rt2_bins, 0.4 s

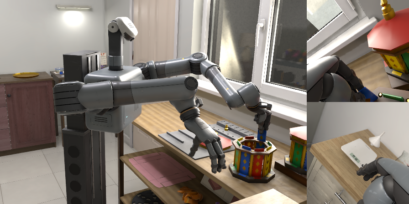R 500 -328 227, 0 0 -100, 85 -53 0, 96, tips 17 -13 122, 29 106 123, 6 107 125, -18 107 121. L 686 141 183, 5 6 -100, -48 -87 -8, 0, tips 16 -39 123, 24 -54 125, 6 -54 124, -14 -42 57. Base. Camera 601 -1248 665, -28 92 -27, 96 29 2

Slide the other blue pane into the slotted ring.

0 128 128 128 128 128 128 0 128 128 128 128 128 128 128 128 128 128 128 128 128 128 105 128 128 128 254 128 128 128 128 128 128 128 128 128 128 128 128 128 128 128
